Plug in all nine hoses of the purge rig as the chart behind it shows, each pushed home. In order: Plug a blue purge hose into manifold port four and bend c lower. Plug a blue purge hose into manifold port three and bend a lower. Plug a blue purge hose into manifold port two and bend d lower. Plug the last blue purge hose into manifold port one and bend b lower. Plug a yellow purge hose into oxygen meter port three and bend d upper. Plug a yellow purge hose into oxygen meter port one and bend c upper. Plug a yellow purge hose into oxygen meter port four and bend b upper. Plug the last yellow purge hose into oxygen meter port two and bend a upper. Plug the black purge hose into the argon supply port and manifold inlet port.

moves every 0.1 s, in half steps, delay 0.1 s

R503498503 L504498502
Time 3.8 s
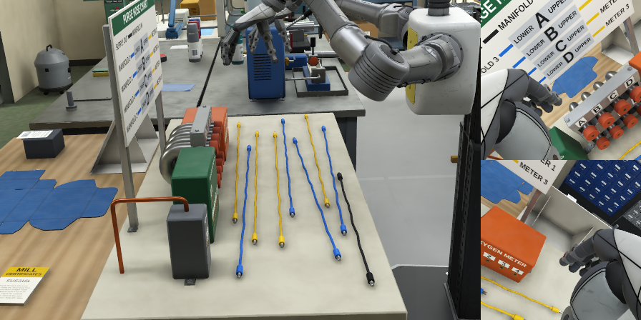C522 R517602748500600500401500515104t509490633i525612635m507613635r489613631e571572827 L500585635500600500599500485104t509510633i525388635m506387635r489387631e570581570

B498503501
B492512504
B485523509
B477533513
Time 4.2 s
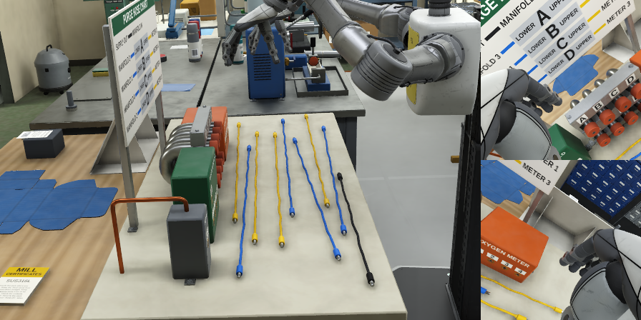C522 R518603742500600499401501513104t509490633i525612635m507613635r489613631e572572821 L503585630501600499599499487104t509510633i525388635m506387635r489387631e574581563

R508494485 B471541516
B468546518
B466549519
B465550519
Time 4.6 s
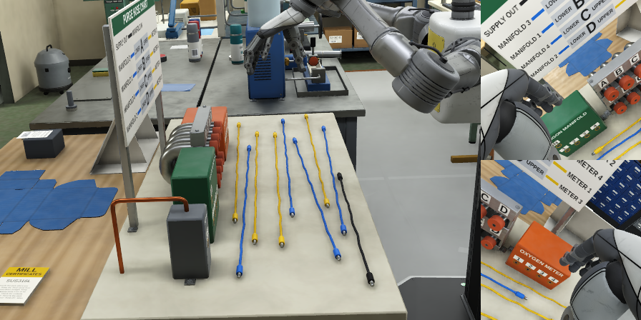C522 R527602715500600500400500509104t509490633i525612635m507613635r489613631e575572802 L517585602500600500600500491104t509510633i525388635m506387635r489387631e588581544

B467547518
B471542517
B476535514
B482526510
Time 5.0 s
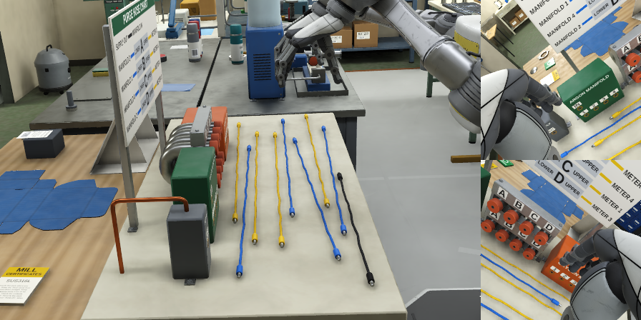C522 R538602686500600501400500503104t509490633i525612635m507613635r489613631e581572775 L534585573500600500600500497104t509510633i525388635m506387635r489387631e608581519

B490515506
hold
hold
hold
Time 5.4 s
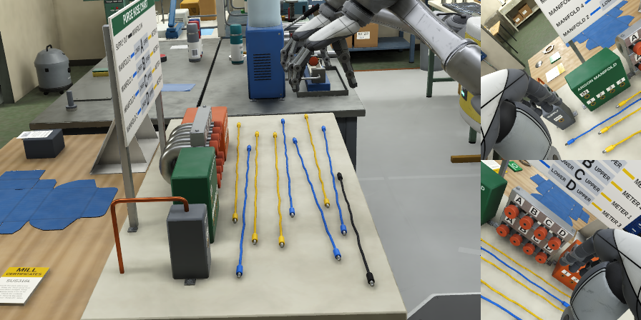C522 R540602680500600500400500502104t509490633i525612635m507613635r489613631e584573765 L538585566500600500600500498104t509510633i525388635m506387635r489387631e615581510

hold
hold
hold
L501498501
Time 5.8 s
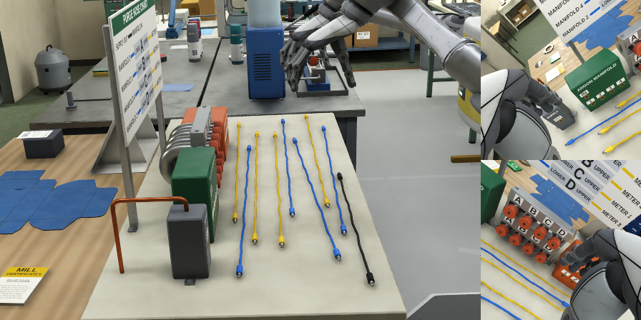C522 R540602679500600500400500502104t509490633i525612635m507613635r489613631e583572765 L538585566500600500600500498104t509510633i525388635m506387635r489387631e616581510

hold
hold
hold
R504494502 L504494502
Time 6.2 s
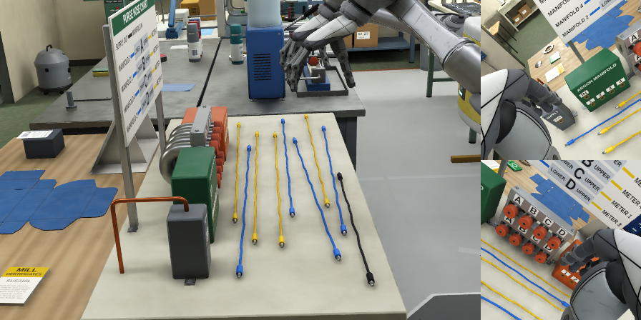C522 R540602680500600500400500502104t509490633i525612635m507613635r489613631e583572765 L538585566500600500600500498104t509510633i525388635m506387635r489387631e616581510

R504484502e499488499 L504484502e494488503
R501468501e499472499 L504468502e496470501
R503454503e499460499 L503454503e494460503
R504448502e499456499 L503448503e491458505
